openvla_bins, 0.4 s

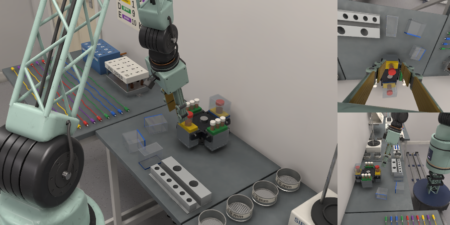R 28 -7 1362, 17 61 77, -53 -60 59, 56. Camera 913, 1 -84 -54

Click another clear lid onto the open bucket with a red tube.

76 171 111 86 110 140 81
